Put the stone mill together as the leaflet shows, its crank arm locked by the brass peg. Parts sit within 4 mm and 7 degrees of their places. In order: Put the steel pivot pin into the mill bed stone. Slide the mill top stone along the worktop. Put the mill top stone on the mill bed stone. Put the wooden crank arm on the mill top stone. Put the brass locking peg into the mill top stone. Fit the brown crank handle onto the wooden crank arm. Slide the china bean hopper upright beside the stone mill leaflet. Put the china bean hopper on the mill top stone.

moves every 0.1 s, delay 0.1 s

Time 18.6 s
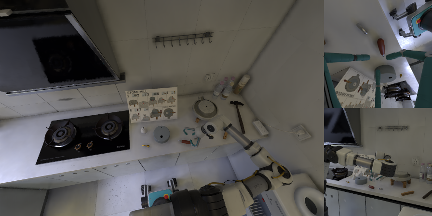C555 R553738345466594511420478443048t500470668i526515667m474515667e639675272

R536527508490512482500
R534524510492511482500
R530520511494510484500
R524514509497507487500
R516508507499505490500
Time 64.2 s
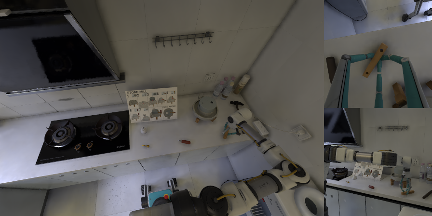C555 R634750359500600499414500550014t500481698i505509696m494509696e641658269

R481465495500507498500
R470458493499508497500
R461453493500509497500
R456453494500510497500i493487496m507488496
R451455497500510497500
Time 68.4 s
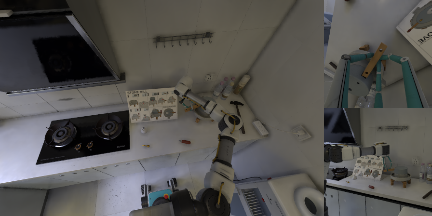C555 R560721402526596496472512595013t500480699i505507696m494507696e592654329

R500500497
R500500496m503487497
Ri490490495m510491495
R500499498
R500499499500501501500
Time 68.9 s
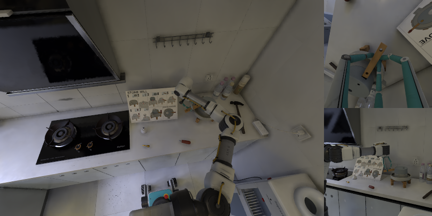C555 R560722402526596496472512595013t500480699i505508696m494508696e593654328

R501498500500502502500
R502496500500503503500t500517495i491488495m509489495
R502495501500503503500
R502495502501504504500
R502494503501505505500
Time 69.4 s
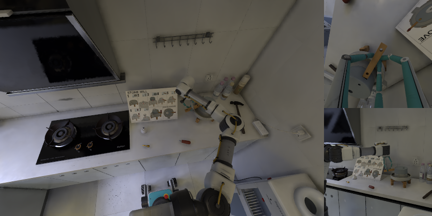C555 R560721402522597495474511596013t500481699i505508696m495508696e594654328

R502494503501505505500
R502494503500505505500
R501495502500504504500m508488495
R501496501500503503500
R500496500501502502500
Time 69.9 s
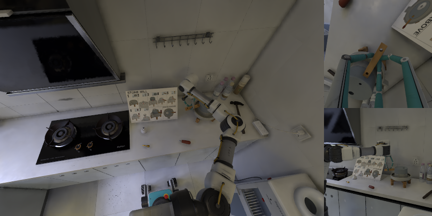C556 R561719404515599494480509598013t500481699i505508696m495508696e595654327

hold
hold
hold
R501498500500501501500
R502496501500503502500
R504495502500504503500
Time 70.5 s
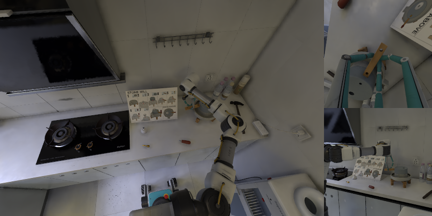C555 R561719405513599494482508598013t500481699i505508696m495508696e595654327

R504495502500504504500
R504495503500504504500
R505495503500504504500i491489495m509490495
R506495503500504504500
R507495502500504504500
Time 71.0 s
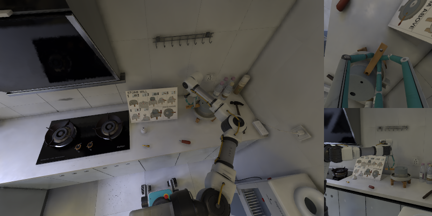C555 R563717406507600493487508599013t500481699i505508696m495508696e596654327

R509496501e503497498
R509497500
R509498500
R508497500
R507498499
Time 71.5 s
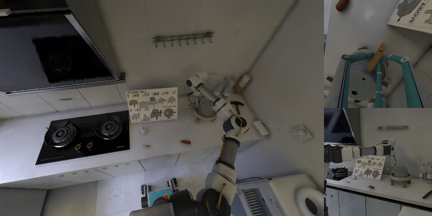C556 R566716407503600493491507599013t500481699i505508696m495508696e598652325

R505498499
hold
hold
R500498498
hold
hold
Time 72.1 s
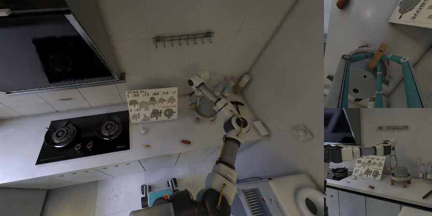C555 R569716407503600493491507599013t500481699i505508696m495508696e598652325

Rt500513496i493492496m507492496
Rt500504499i498497499m502497499
Rt500499500i501500500m499500500
Rt500499500i501500500m499501500
Rt500499500i502501500m498501500
R499499499
hold
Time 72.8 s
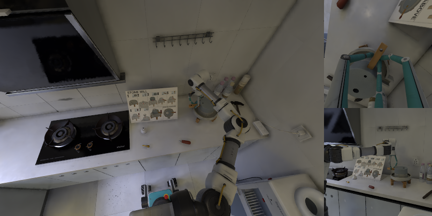C555 R569716407503600493491507599018t500478699i507510696m493510696e598652325

hold
hold
R499492498
R499485498
R498481498502499501500
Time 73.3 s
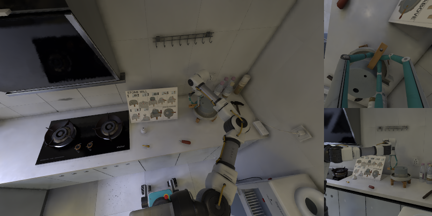C556 R569715407503600493490507599019t500478699i507510697m492510696e598652325

R497482498505497501500
R494485497509495502500i503501501m496501501
R490487497513493503500t500498500i509502502m491502502
R483490496516490504500t500492500i515504502m486504502
R477493495518488503500t500487500i518506502m483506502
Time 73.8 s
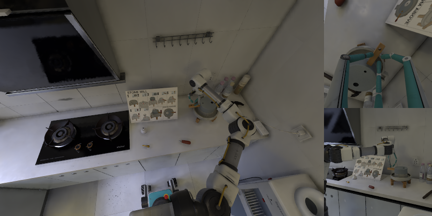C555 R566708407501600505484495599027t500477699i513511698m486511698e603650322

R469496493519487503500t500491500
R464499491520487502500e523508481
R458503488519486501500i503501500m497501500e519508483
R453506484519485500500
R447509479517484499500
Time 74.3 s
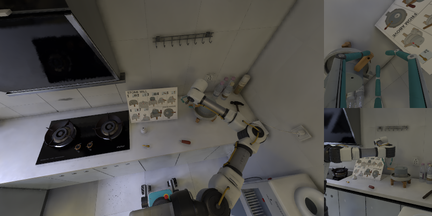C555 R552708407494594533465467588055t500466699i529517699m471517699e614654314

R443512474515483497500
R442514470513484495500
R442515466511484494500e493511507
R444516463508485494500e488509511
R446516460505486494500e484507514
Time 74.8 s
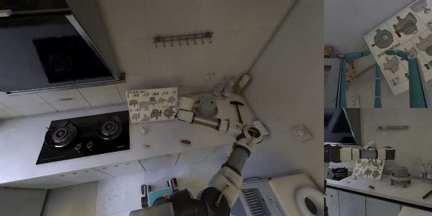C555 R527714396490586551443453568056t500466699i530517699m470517699e614659314

R448516458502487493500
R450516456500487492500
R452517455498487492500
R455517453497487492500
R457517452495487492500e466502520
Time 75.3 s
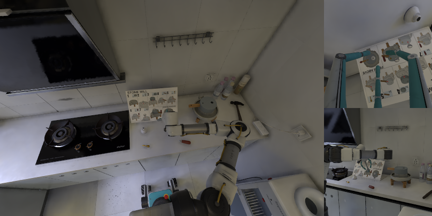C555 R505721377489586550426459554056t500466699i530517699m470517699e603662322

R458517451493487492500
R460518450491487491500
R462519449488487491500
R465519449486487492500
R467519450484487492500
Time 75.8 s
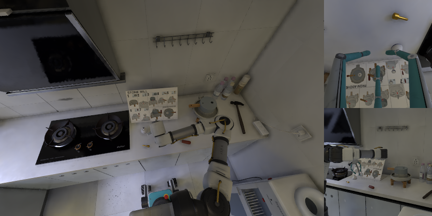C555 R488730355492593537412476541056t500466699i530517699m470517699e586663332

R470519453483486493500
R474519458482487493500e469504508
R481517468482488494500e477504505
R487515477484490495500e483505503
R492511486488493497500e491505502
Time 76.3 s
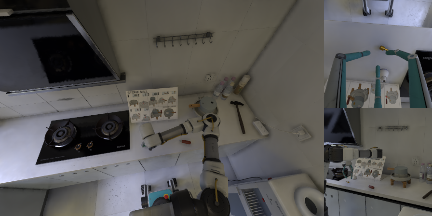C555 R477740335498599511404495527056t500466699i530517699m470517699e571665337

R496507493492495498500
R498503497
R499501498498499500500
R499500498499499500500
R499500499499499500500
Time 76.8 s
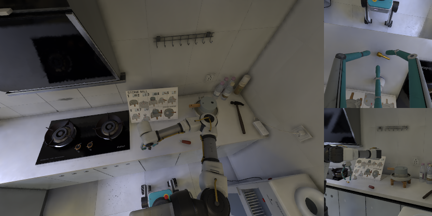C555 R476742332500600501402499521056t500466699i530517699m470517699e568666337

hold
hold
hold
R500508499t500502500i498499500m502499500
R501518499500499499500t500508500i493496500m507496500
R501523499t500502500i497498500m503498500
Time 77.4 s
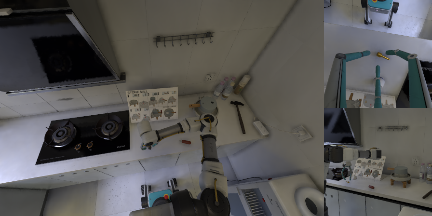C555 R476743332500600500402500520055t500466699i530517699m470517699e568667337

R500520499t500506499i491495498m509495498
R499514499t500504500i497499500m503499500
R499509499i497499501m503499501
R500506499i499499500m501499500
R500504499t500506499i491495498m509495498
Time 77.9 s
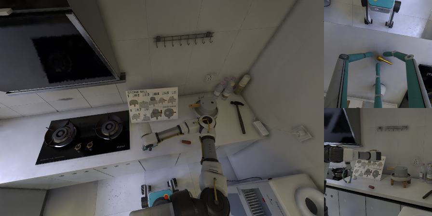C555 R476751332500600500402500520038t500475699i522513699m478513699e567671336

Rt500501500i500499500m500499500
Ri503501501m497501501
Rt500497501
Rt500504500i496498500m504498500
Ri496498500m504498500
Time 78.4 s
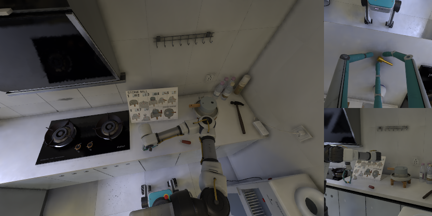C555 R476752332500600500402500520035t500476699i521511699m479511699e567672336

Rt500505500i496498500m504498500
Rt500504500i496498500m504498500
Rt500504500i496498500m504498500
Rt500505500i496498500m504498500
Rt500504500i500501500m500501500
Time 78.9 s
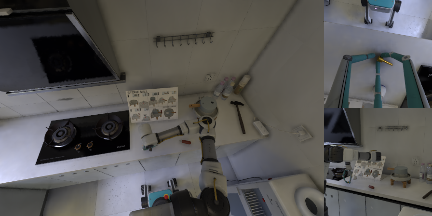C555 R476752332500600500402500520020t500484699i515508699m485508699e567672336

R499500499t500504500i500501500m500501500
Rt500504500
Rt500504500
Rt500504500
Rt500504500
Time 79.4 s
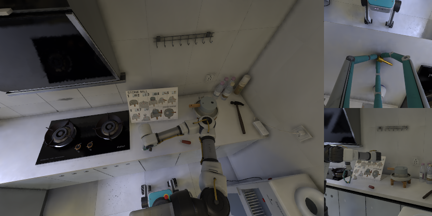C555 R476753332500600500402500520016t500491699i515509700m485509700e567672336

Rt500504500
Rt500501500i499499500m501499500
Rt500503499i493496498m506496498
Rt500507497i489493496m511493496
Rt500509496i486492495m514492495
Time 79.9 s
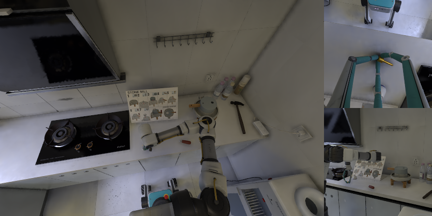C555 R476753332500600500402500520011t500495699i513507699m486507699e567672336

hold
Ri487494495m513495495
hold
Ri487495495
Rm513495495
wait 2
R499492499500499500500
R500485499
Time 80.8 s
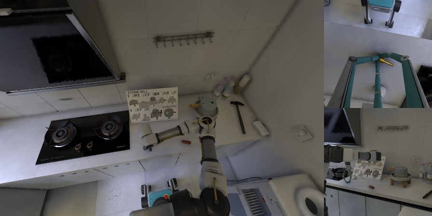C555 R476753332500600500402500520007t500498698i512506699m488506699e567672336

R501480502502496500500
R504480505505493499500
R510477516508489498500
R516473526510487496500
R523470535511485495500t500505498i486496495m514496495
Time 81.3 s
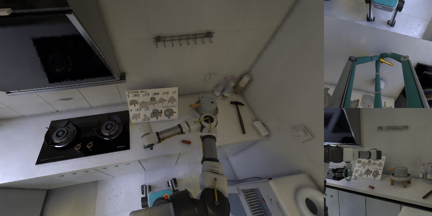C555 R478745334501600504401500512007t500498698i512506699m488506699e568667337

R528469540512484495500e523473496
R532469542512484494500e527474494
R535470543512485494500e531476491
R536472542512485493500
R537472541513486492500
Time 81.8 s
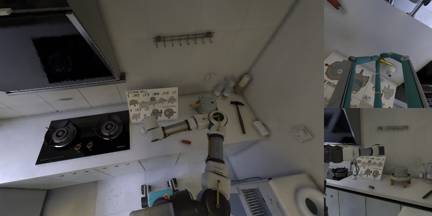C555 R491732353505597522401508489007t500498697i512506699m488507699e578656335

R538473539514486491500
R539473538514487491500
R541474537514487490500
R542474536514487489500t500504499i485496495m515495495
R543475534515487488500e535492481
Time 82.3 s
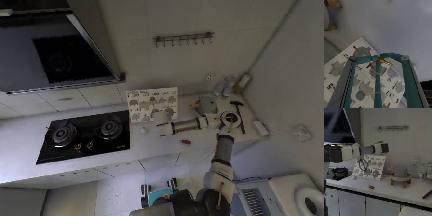C555 R508721373510590543407524471007t500498697i512506699m488507699e591650330

R544475533515487488500e535493479
R544475531515488487500i485496494e536494477
R545476529515488487500
R545477526515489486500
R546479524515489485500
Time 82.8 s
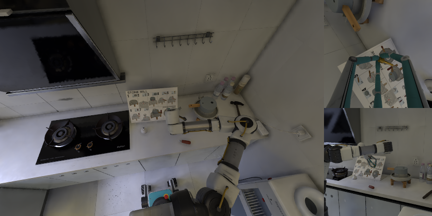C555 R528709390515575564421548462007t500498698i512507699m488507699e606647321

R546479522514490485500t500503499
R546479520514490484500i484496495
R547480518514491484500
R547481516514491483500
R547483513513492483500e530508465
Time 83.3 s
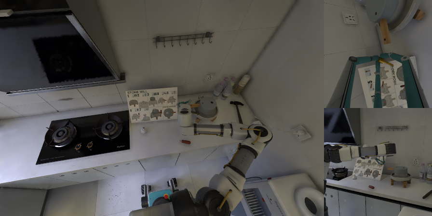C555 R549699401518556581441572464007t500498698i512507699m488507699e620650309

R547484510513493482500m516496494e529508463
R546486507512493481500e527509462
R545488505512494481500
R543492501511494480500m515496494
R540496500510495481500i484496494m515496495
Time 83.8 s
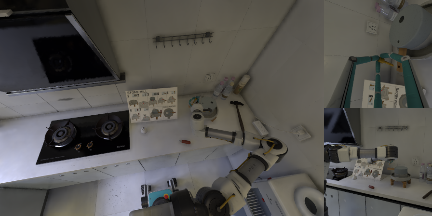C555 R570692407521534592467591474007t500498698i512507699m488507699e631654294

R531500498509496482500
R522503497507497485500
R512505497505498489500e505510489
R506504498504498493500m516495494
R502503498502499496500t500502499
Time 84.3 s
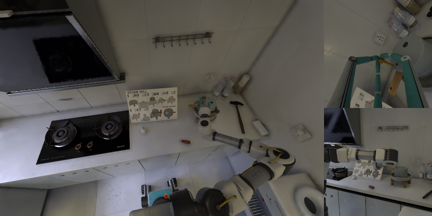C555 R583691408522517596492598484007t500498698i512507699m488507699e636658283

Rm516496494
R499499498501500498500
Rm515496495
hold
hold
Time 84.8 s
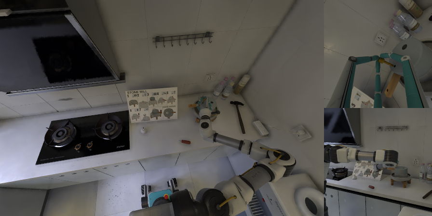C555 R584692407522514597497599486007t500498698i512507699m488507699e637659282

R499500500501500500500
R499502501501499499500
R499504501
R500504500501500499500
R500505499t500502500
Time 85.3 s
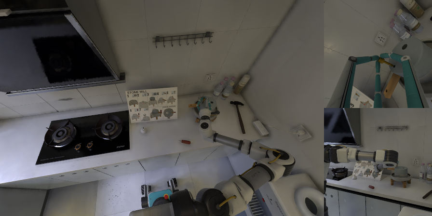C555 R584693408521513597498599487007t500498698i512507699m488507699e636659283

R499505499m516496495
R499504499
R499503499m516496494
hold
hold
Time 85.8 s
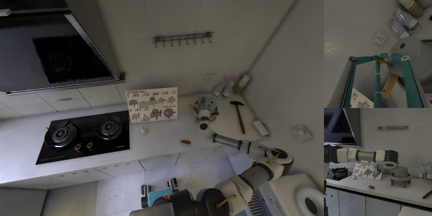C555 R585695408521512597498599488008t500498698i512507699m488507699e636660284

hold
hold
R498503498
R498506498
R499510499
R499510499
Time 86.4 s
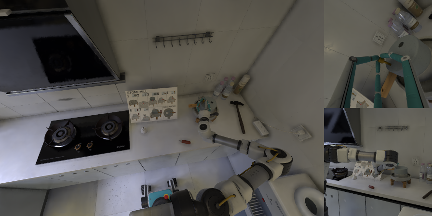C555 R584697408521512597498599488007t500498698i512507699m488507699e636660284

R499508499499500500500
R499506499
R499503499497500501500
R499502499495500501500
R500501500493500502500
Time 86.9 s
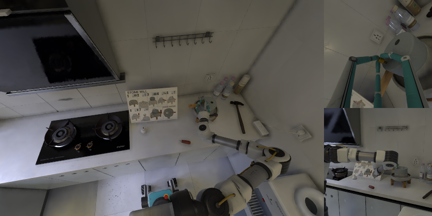C555 R584701408521515597498599485007t500498698i512507699m488507699e635661285

R500501500492500502500t500501499
R500501500491500502500m516497494
R499501500490500502500
R499501500490500502500
R499501500491500502500
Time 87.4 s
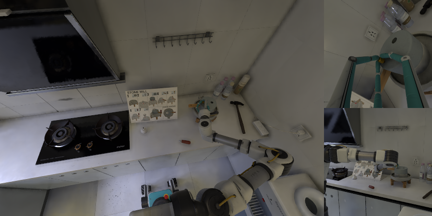C555 R585704408521528594495596473008t500497698i512507699m488507698e636660284

R499500500493500501500
R499500499495500501500m516497495
R499499499496500501500
hold
hold
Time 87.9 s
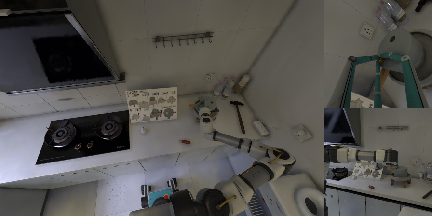C555 R585705408520537591493593464008t500497698i512507699m488507698e636658284

hold
Ri488498496m512498496
R499498499t500501500i496499499m504499499
Rt500499500i501500500m499500500
R499497499i501501500m499501500
Rt500498500i501501500m499502500
Rt500497500i501502500m498502500
Rt500492500i504503500m495503500
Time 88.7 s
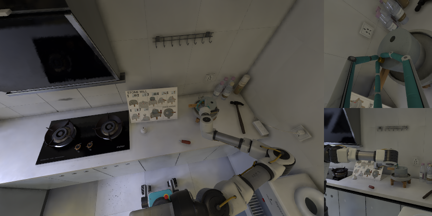C555 R585705408520538591493593463012t500495698i514507699m486507699e636658284

Rt500486501i507505500m493504500
Rt500488501i505503500m496503500
Rt500492501i501501500
R499498498m502499501
R498494494
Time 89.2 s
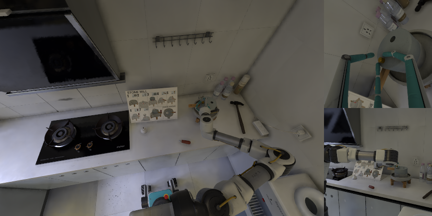C555 R585704408520538591493593463032t500480699i520512699m480512699e636658284

R497489490
R497484489499501502500
R497482490497502505500t500496500i502501500m497502499
R497478493495503509500t500491500i507504500m492505499
R496474496493504513500t500488500i510506500m489506500
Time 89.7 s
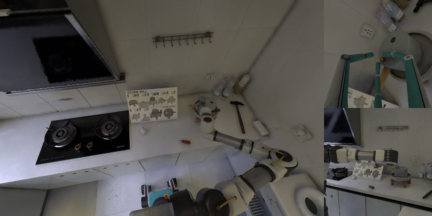C555 R584701405520539590490592462032t500477699i520511699m481511700e637658282

R495471497491506516500t500492500
R494468498489508518500
R492469497489509518500m499501500e496484509
R491472496489510518500
R490477493489510518500
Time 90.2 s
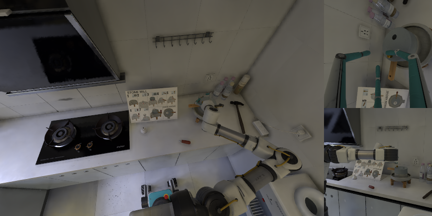C555 R582690404516555582465581452056t500466699i530517699m470517699e636653283

R490481491488511517500
R489486489488512517500
R488490486488513516500
R488496483489514515500e496489506
R488500479489514514500e496491505
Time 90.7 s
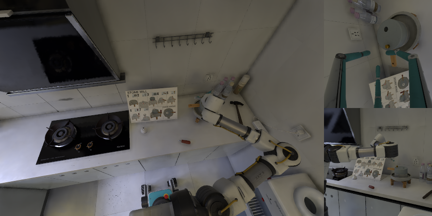C555 R577684400512572568438559449056t500466699i530517699m470517699e634647288

R487506476489515514500e497492503
R486511473489515514500
R485517470488516513500
R485522466488516512500
R485527464488517511500
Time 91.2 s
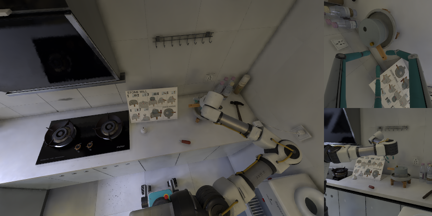C555 R572688388509585552416535458056t500466699i530517699m470517699e632643289

R485532461488517511500
R484536459488517510500
R484540457488517509500
R484543457488517508500
R485545457488517507500
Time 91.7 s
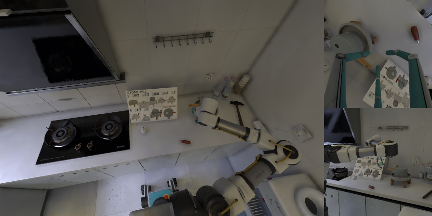C555 R565704370505594535404514477056t500466699i530517699m470517699e633646289

R486546458488517506500e504509496
R486547458488516506500e503508497
R487548459488516505500e502508498
R488548461488516504500
R490543468489516503500
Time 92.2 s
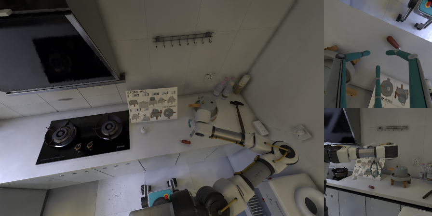C555 R559725351503599516400502501056t500466699i530517699m470517699e633650289

R492536476490514503500
R494524485493510502500
R497515491495507501500
R498507496
R499503498498502500500
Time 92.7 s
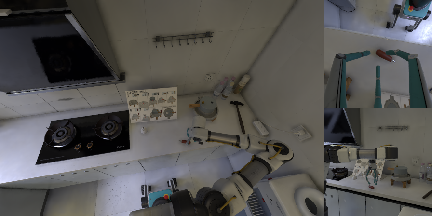C555 R556740340501600502402500520056t500466699i530517699m470517699e632653291

R499501498
R499500498499501500500
R499500498
hold
hold
